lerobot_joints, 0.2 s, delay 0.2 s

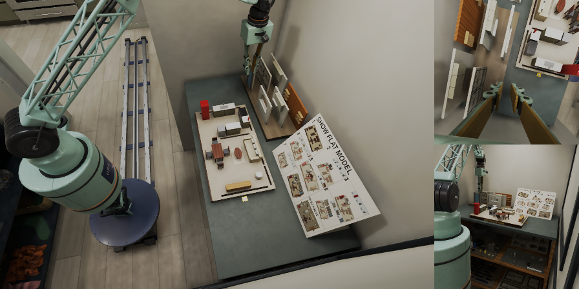R joints -15 50 67 0 64 103, 959 249 215, -1 -1 -100, -100 -4 1, 23. Torso joints 176. Base. Camera 540 -605 949, 14 52 -84, 96 -28 -1
{"j1.pos": -15.1, "j2.pos": 50.0, "j3.pos": 66.9, "j4.pos": -0.4, "j5.pos": 63.9, "j6.pos": 103.3, "grip.pos": 13, "t1.pos": 175.6, "forward.pos": 0.0, "left.pos": 0.0, "turn_left.pos": 0.0}

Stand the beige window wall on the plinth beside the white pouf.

{"j1.pos": -17.5, "j2.pos": 54.7, "j3.pos": 56.5, "j4.pos": -0.1, "j5.pos": 68.6, "j6.pos": 110.8, "grip.pos": 13, "t1.pos": 175.6, "forward.pos": 0.0, "left.pos": 0.2, "turn_left.pos": 0.0}
